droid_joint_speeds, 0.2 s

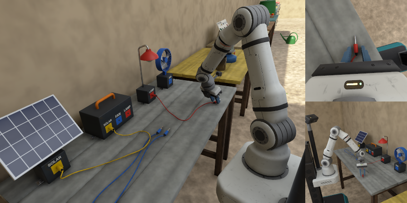R joints 23 19 124 -48 41 117, 427 -270 22, -10 -49 -87, -98 20 -1, 30. Torso joints 371. Base. Camera -68 696 581, 65 -60 -46, -71 -70 -8

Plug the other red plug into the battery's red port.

[0.01, 0.04, 0.02, -0.06, -0.05, 0.06, 0.72, 0.000, 0.000, 0.000, 0.00]
